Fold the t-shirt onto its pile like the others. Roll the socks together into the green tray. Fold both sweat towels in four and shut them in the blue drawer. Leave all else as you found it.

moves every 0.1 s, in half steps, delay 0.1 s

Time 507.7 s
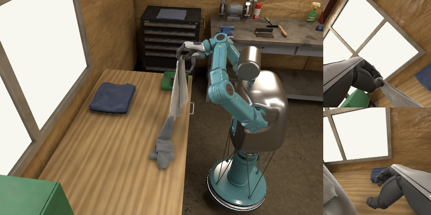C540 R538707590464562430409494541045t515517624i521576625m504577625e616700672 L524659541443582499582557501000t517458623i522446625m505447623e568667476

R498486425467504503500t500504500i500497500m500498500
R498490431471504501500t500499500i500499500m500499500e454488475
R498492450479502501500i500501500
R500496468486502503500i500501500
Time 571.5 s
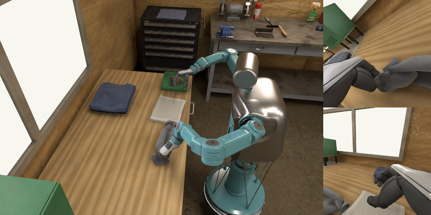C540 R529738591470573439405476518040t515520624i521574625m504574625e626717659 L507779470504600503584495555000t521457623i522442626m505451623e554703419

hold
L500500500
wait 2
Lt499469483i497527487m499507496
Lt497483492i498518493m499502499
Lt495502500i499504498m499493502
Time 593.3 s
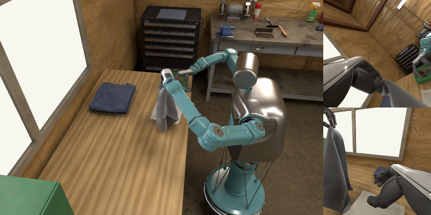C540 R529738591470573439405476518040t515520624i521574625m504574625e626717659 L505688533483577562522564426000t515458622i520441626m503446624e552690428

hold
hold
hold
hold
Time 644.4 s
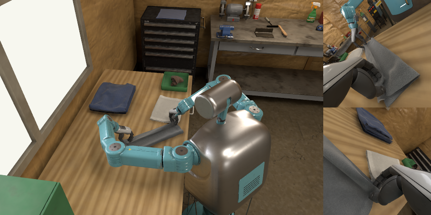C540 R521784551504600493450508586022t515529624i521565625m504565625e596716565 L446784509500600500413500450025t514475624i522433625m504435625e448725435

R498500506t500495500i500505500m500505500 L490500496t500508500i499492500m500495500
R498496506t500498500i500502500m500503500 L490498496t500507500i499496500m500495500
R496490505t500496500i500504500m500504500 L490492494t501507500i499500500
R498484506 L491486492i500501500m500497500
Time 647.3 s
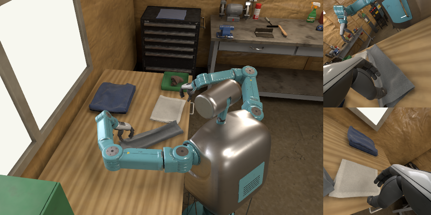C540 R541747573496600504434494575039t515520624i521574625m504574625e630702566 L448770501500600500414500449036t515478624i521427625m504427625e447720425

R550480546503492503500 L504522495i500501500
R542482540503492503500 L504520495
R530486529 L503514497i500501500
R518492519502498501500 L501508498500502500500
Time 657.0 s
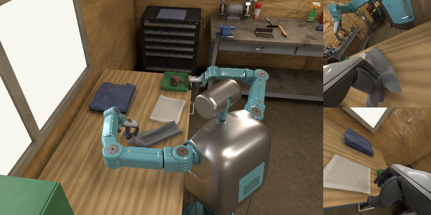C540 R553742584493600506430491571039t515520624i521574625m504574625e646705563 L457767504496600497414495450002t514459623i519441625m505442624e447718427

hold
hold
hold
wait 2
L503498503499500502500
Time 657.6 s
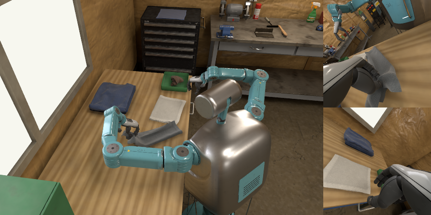C540 R553742584493600506430491571039t515520624i521574625m504574625e646705563 L457767505496600497414495450002t514459623i519441625m505442624e447718427

L509494505499500504500
L518486510498500506500
L525482514496500507500
L531478516495500509500
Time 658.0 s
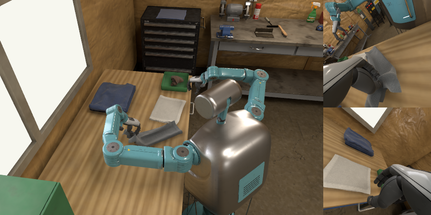C540 R553742584493600506430491571039t515520624i521574625m504574625e646705563 L459765506493600495414491450002t514459623i519441625m505442624e447717429

L537478519495502512500
L538478520494502513500
L540482521494500513500
L540484521492500512500e510472538
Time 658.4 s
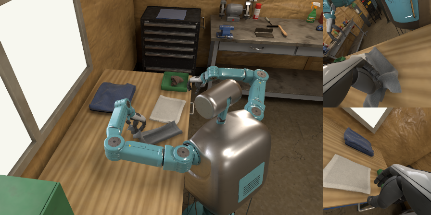C540 R553742584493600506430491571039t515520624i521574625m504574625e646705563 L466761510484598491415482451002t514459623i519441625m505442624e447714434

L541486523491500513500e511474542
L541488523492500515500e513478543
L541490523492500515500e516480546
L541490523492500515500e519478546
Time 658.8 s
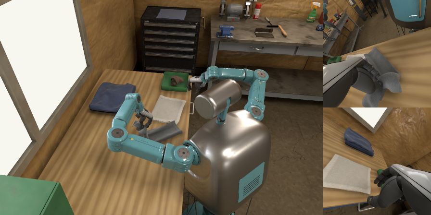C540 R553743584494600506430491571039t515520624i521574625m504574625e646705563 L475758514474596486417471452002t514459623i519441625m505442624e450709442

L543492524492500515500e523476552
L544496525491500513500
L543498524491500513500
L541504523492500515500
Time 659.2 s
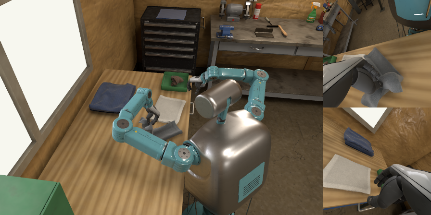C540 R553742584493600506430491571039t515520624i521574625m504574625e646705563 L483757519465591480421459455002t514459623i519442625m505442624e454704453

L541506523492500515500
L543510524492500515500
L543514524492500515500
L541516523492500515500
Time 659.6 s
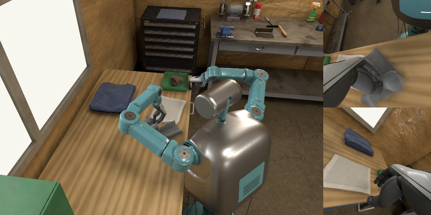C540 R553742584494600506430491571039t515520624i521574625m504574625e646705563 L492758524455586475426449457002t514459623i519442625m505442624e461702464

L541518523492500515500e544490549
L541520523492500515500
L540520521492500515500
L538522520491500513500
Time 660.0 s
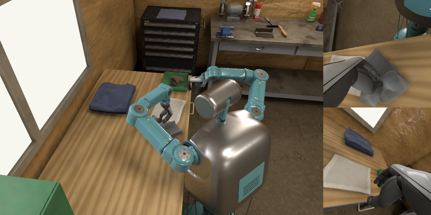C540 R553742584494600506430491571039t515520624i521574625m504574625e646705563 L500762528446579470432438460002t514459623i519442625m505443624e470700474

L535524520490500515500
L535526520491500516500
L535528520493500518500
L537530519492502515500
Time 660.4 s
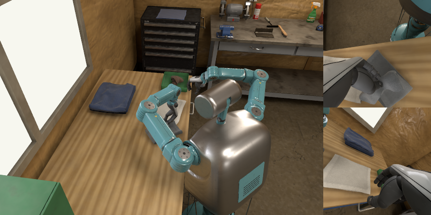C540 R553742584494600506430491571039t515520624i521574625m504574625e646705563 L507766532438570464439429465002t514459623i519442625m505443624e481703484

L534532519494502510500t506466481e547536531
L532532518498500506500e536550526
L529532515e530546521
L525530514e525542517
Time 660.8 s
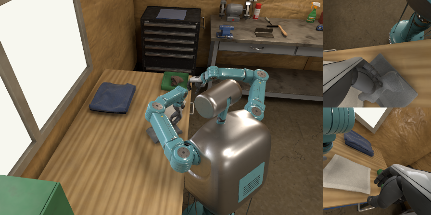C540 R553742584493600506430491571039t515520624i521574625m504574625e646705563 L514773536434565462444424468002t514459623i519442624m505443624e491710491

L521524513e522540514
L516518509e516532509
L509512505e512520508
L504506501499500502500e506510500
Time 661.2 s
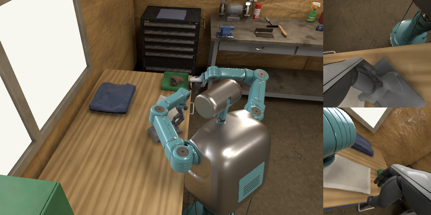C540 R553742584493600506430491571039t515520624i521574625m504574625e646705563 L518778539434565462444424467002t514459623i519442624m505443624e496718493

hold
hold
hold
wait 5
Lt505471485i500520491m500509496e500510500
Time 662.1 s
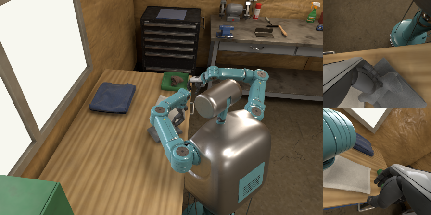C540 R553742584493600506430491571039t515520624i521574625m504574625e646705563 L518778539433564462445423468002t514459623i519442624m505443624e497719494

Lt504478490i501516494m500507498
L500500500501500498500t504480492i501514495m500506498
L502500501t502489496i500508497m499503499
L502500501500500497500t500503500i499499500m499497500
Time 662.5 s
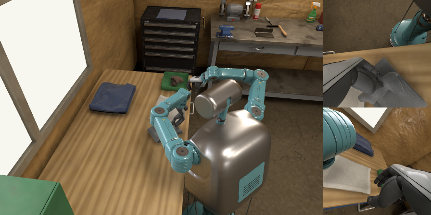C540 R553742584493600506430491571039t515520624i521574625m504574625e646705563 L518778539434564462444424467003t515460623i522443625m505442625e496720493

L502500501501500496500t500508501i499495501m499495501
L502500501501500496500t500509501i500496500
L502500501501500496500t500510501i500494500m500495500
L503500503504500493500t500505500i500496500
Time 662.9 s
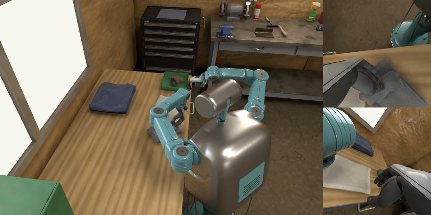C540 R553742584493600506430491571039t515520624i521574625m504574625e646705563 L519778539435566463442425467014t515467624i521438626m504438625e496720493

L503500503506500490500t500505500i500495500m500495500
L505500504509500487500
L509502505511500481500t500504500i500496500m500496500
L512502508514500475500i500497500m500497500
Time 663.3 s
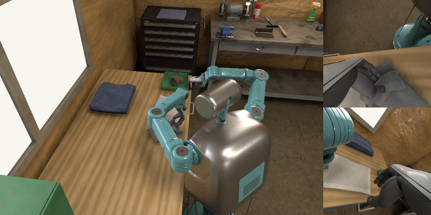C540 R553742584493600506430491571039t515520624i521574625m504574625e646705563 L520778540440572465437431464026t515473624i521433625m504433625e492721492

L513502506517500472500t500504500i500496500m500496500
L515502508517500472500t500504500i500497500
L513502509517500472500m500498500
L513504509515500473500i500498500m500498500
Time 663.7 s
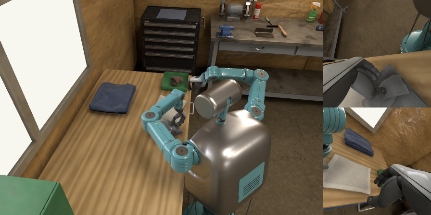C540 R553742584493600506430491571039t515520624i521574625m504574625e646705563 L523779542455586474426448457034t515478624i521429625m504429625e485724488

L515504508515500473500i500499500
L516506509515500473500i500499500e475520480
L516506509514500475500
L518506510513500476500
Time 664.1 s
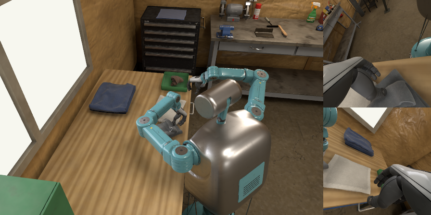C540 R553742584493600506430491571039t515520624i521574625m504574625e646705563 L527780544473595485418469453037t515479624i521427625m504427625e479729484

L521502513511500478500
L525500514511500481500
L528498517511500481500
L527492515509500484500
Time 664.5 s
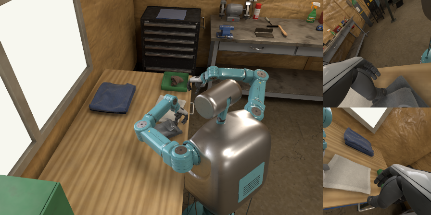C540 R553742584493600506430491571039t515520624i521574625m504574625e646705563 L532781547488599493414486451038t515479624i521427625m504427625e477734481

L521482513506500487500
L516464509505500491500
L512446505504500493500
L504434501504498495500
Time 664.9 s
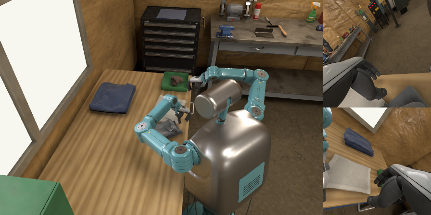C540 R553742584493600506430491571039t515520624i521574625m504574625e646705563 L537777550498600498413497450038t515479624i521427625m504427625e477736481

L497434495501496498500
L491432486500488500500
L483430477500482500500e469458481
L477432469500476500500e461456474
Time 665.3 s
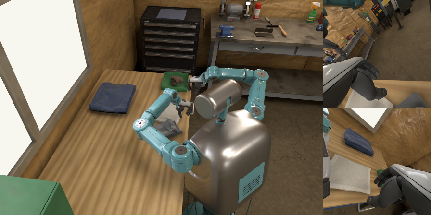C540 R553742584493600506430491571039t515520624i521574625m504574625e646705563 L537763549500600500415500447038t515479624i521427625m504427625e475729481

L472438465500474500500e461460469
L475450468498476499500
L483462477498484499500
L489480488500490500500
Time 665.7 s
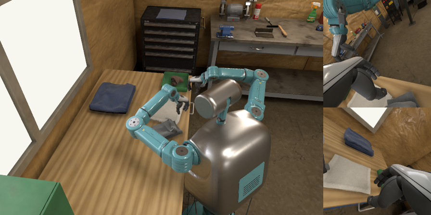C540 R553742584493600506430491571039t515520624i521574625m504574625e646705563 L532750542500600500426500433038t515479624i521427625m504427625e468721475

L495492496
hold
hold
hold
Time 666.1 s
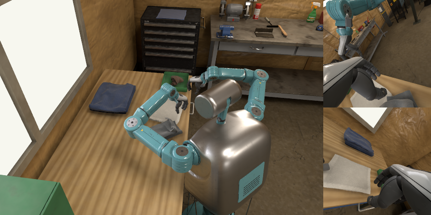C540 R553742584493600506430491571039t515520624i521574625m504574625e646705563 L530748540500600500429500429038t515479624i521427625m504427625e466720473

L494504498501502498500t500502500i500499500m500499500
R502500501 L487508494502504494500t500503500i500498500m500498500
R505498504 L476514487508508488500t500506500i500495500m500495500
R508498507 L468520482512512484500t500502500i500498500m500498500
R508498509 L462526480514514481500t501506500i500494500m500494500
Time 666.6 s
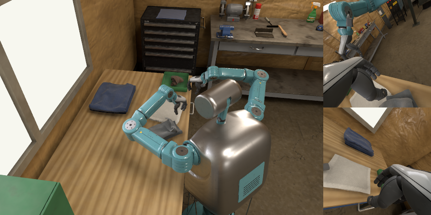C540 R553742584493600506430491571039t515520624i521574625m504574625e647705563 L528749539504600503427505432043t515482624i521424625m504424626e463723470

R509496511 L459530480516516479500t501502500i500498500m500498500
R512496511 L460532479514514481500t500507500i500493500m500493500
R512496511 L463534481514514481500t500502500i500499500m500499500
R512498511 L469534484513512482500t500506500i500494500m501494500
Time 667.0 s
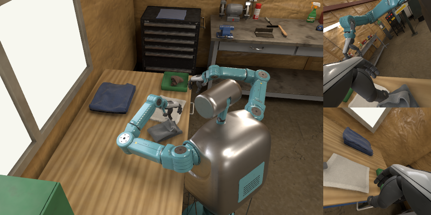C540 R555742586493600506430491571039t515520624i521574625m504574625e648706562 L520755535519597512422523441052t515487624i521420626m504420626e457735458

R511498512 L472534486510512485500t500502500i500498500m501498500
R511498512 L475532489509510489500t500507500i500493500m500493500
R511498512 L481532491508508491500t500502500i500498500m500498500
R512498511 L485534492507506492500t500507500i500494500m500494500
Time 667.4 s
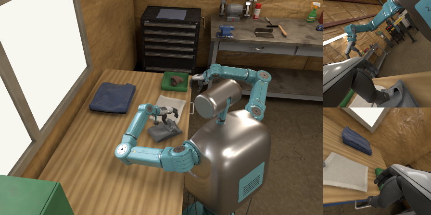C540 R557741589493600506430491571039t515520624i521574625m504574625e650706561 L515762532531593518421536450062t515492624i521415626m504415626e456744449

R512498511 L490534494504504493500t500507500i500493500m500493500
R511498512 L494534498e502516489
R511498512 L497534500501502498500e502510494
R512498513 L502534501
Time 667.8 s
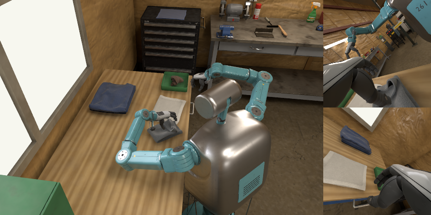C540 R560741591493600506430491571039t515520624i521574625m504574625e652707561 L513769531536591520422542454078t515499625i521407626m504407626e457750446

R512496513 L504532501
R512498511 L506530502
R511500509 L507528504
R508500507 L507520504
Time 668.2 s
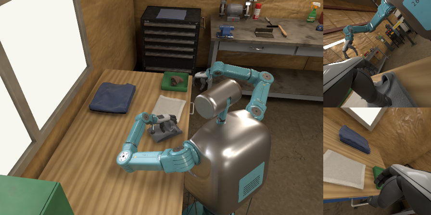C540 R562740594493600506430491571039t515520624i521574625m504574625e654707560 L513775531537591521421542455080t515500625i521406626m504406626e458752445

R503500505 L506510502
L502504501
R500500500 L500502500
hold
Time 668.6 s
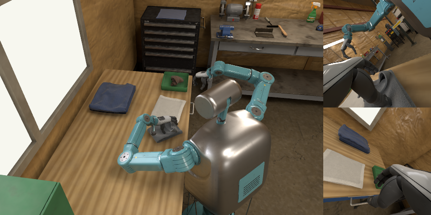C540 R563740595493600506430491571039t515520624i521574625m504574625e654708560 L514778532537591521421542455080t515501624i521406626m504406626e459754446

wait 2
L503500500
L506502500
L511502499501500498500
L515502498
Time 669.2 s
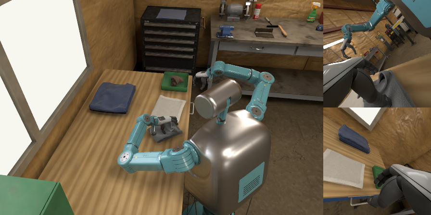C540 R563740595493600506430491571039t515520624i521574625m504574625e654708560 L515778532536591521421542455080t515501624i521406626m504406626e459754446

L518502497t501500500
L518504497501500498500
L518502500503500497500
L519502503502498494500t501499500
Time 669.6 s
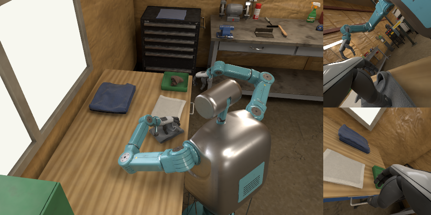C540 R563740595493600506430491571039t515520624i521574625m504574625e654708560 L519779531537590521422543455080t515501624i521406626m504406626e460755446

L520502507
L521502510501500496500
L515500513503500497500t501499500
L510500516503500497500
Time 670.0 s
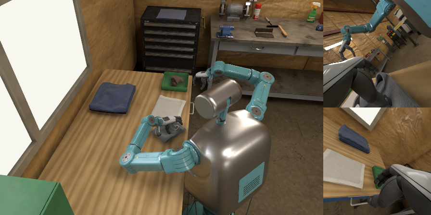C540 R563740595493600506430491571039t515520624i521574625m504574625e654708560 L523779533540589523423546455080t515501624i521406626m504406626e461756447

L505500518
L504498520t500499500
L502498523
L502496523t499499500
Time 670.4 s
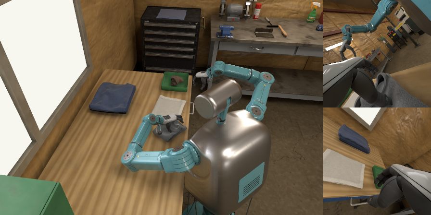C540 R563740595494600506430491571039t515520624i521574625m504574625e654708560 L524778537540588523423547456080t517500624i521406626m504406626e463757450

L501494520
L501492520t498500500
L501490520499500502500
L501490517
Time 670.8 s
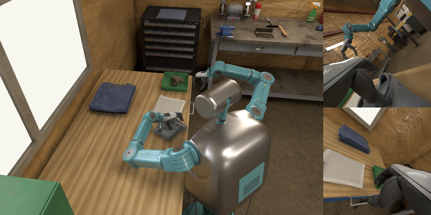C540 R563740595494600506430491571039t515520624i521574625m504574625e654708560 L524777541541588523423547456079t516500624i521406626m504406626e464756454

L500490516499500504500
L499490513
L499492510
L500494506499500502500
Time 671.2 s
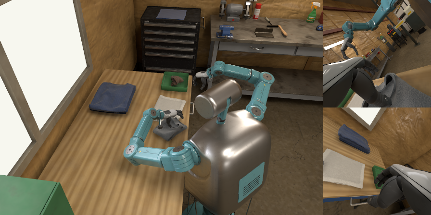C540 R563740595493600506430491571039t515520624i521574625m504574625e654708560 L524775544539590522422545455079t515500624i521406626m504406626e465754458

hold
hold
hold
L497498497i500501500m500501500
L494496495500498500500t500497500i500502500m500502500
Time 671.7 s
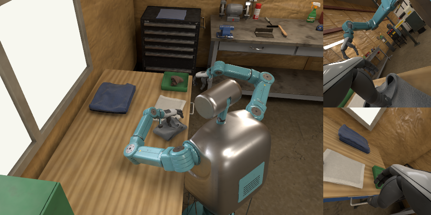C540 R563740595493600506430491571039t515520624i521574625m504574625e654708560 L524774545538590522422544455079t515500624i521406626m504406626e465753459

L489490491499496502500t500495501m500501500
L486486485497494503500t501486501i499507501m500504500e482484484
L480484483499494504500t500496500i500504500m500504500e477480480
L480484480499494504500t500498500m500505500
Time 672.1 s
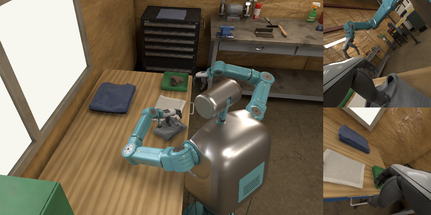C540 R563740595493600506430491571039t515520624i521574625m504574625e654708560 L522772542536591522423542452067t515492625i521411626m504409626e463752457

L480486480497492503500t500500499i500501499m500505499
L480488480496492505500t500498500i500503500m500505500
L483492480496492505500t500497500i500504500m500505500
L486496480496492505500t500496500i500507500m500505500
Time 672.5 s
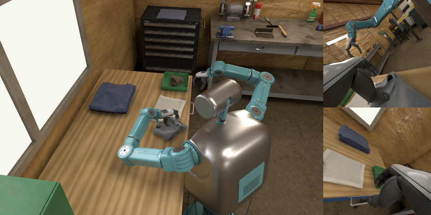C540 R563740595493600506430491571039t515520624i521574625m504574625e654708560 L517769538532592522424539447061t515491625i521414626m504415625e459748452

L486498480496492505500i500504500m500505500
L484500478496492505500t500494500i500506500m500505500
L487502478496492505500t500496500i500505500m500505500
L487504478496492505500t500494500i500507500m500505500
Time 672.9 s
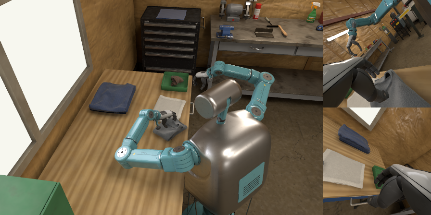C540 R563740595493600506430491571039t515520624i521574625m504574625e654708560 L514769534527594522427535442050t515486625i521420626m504421625e456746447

L487506478495494506500t500495500i500505500m500505500
L487508478495494506500t500494500i500506500m500507500
L489508480495492506500t500491500i500506500m500505500
L490510481495492506500t500494500i500506500m500505500
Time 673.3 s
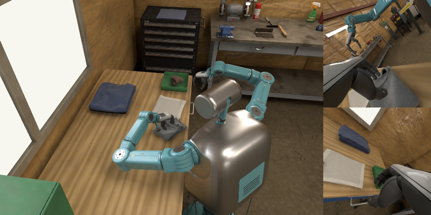C540 R563740595493600506430491571039t515520624i521574625m504574625e654708560 L511771529522595520429530437036t515479625i521428626m504428625e454745442

L490510484493492508500t500495500i500506500m500505500
L492512485493492508500t500495500i500506500m500505500
L492516488493492508500t500495500i500506500m500505500
L494522489492492506500t499495500i500506500m500505500
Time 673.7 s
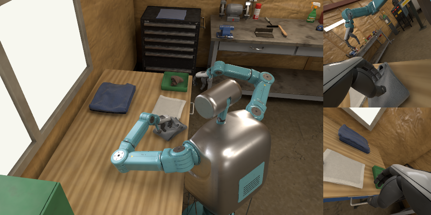C540 R563740595493600506430491571039t515520624i521574625m504574625e654708560 L509773525516597517431523431023t516472625i521435626m504434625e453743439

L495532493491494508500t499495500i500505500m500505500
L498542496492496509500t500495500i500504500m500505500
L500538497495496506500t501490497i500507498m500503499e503504503
L498526499t500498500i500501500m500502500
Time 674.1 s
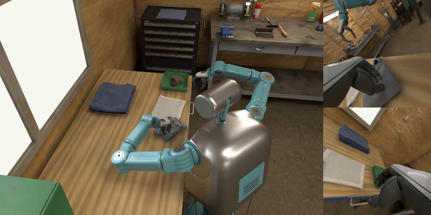C540 R563740595493600506430491571039t515520624i521574625m504574625e654708560 L508780524510599512433515427010t515466625i521441626m504440625e453744439

L497512500499498502500i500499500
L500504500
hold
Lt500502500
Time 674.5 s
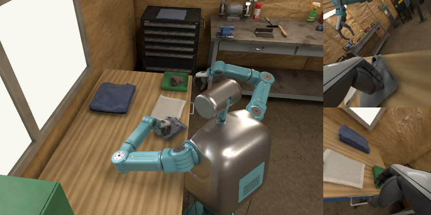C540 R563740595493600506430491571039t515520624i521574625m504574625e654708560 L508782524509599511434514426007t515464624i521442625m504442625e453744439

hold
hold
L500502500
hold
hold
L500502500
hold
L500502500
L500502500
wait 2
L498502499500502500500t501501501
L496502499500504500500
